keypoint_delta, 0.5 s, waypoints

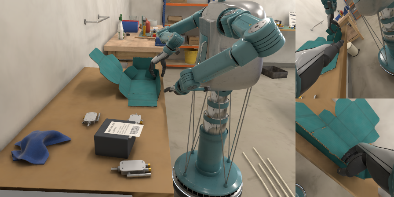R 72 424 1334, 7 100 0, -100 7 -1, 30, tips 15 24 125, 21 69 126, 4 69 125. L 137 458 980, -5 99 16, 31 17 -93, 29, tips 57 -104 74, 26 -143 97, 4 -153 102. Base. Camera 1331, 1 40 92, 100 -2 0

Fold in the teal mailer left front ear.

R501502500489501500509499499t500505499i500494500m500495500 L500500500499499504501501496t499500500i500500500m500500500 B500500500
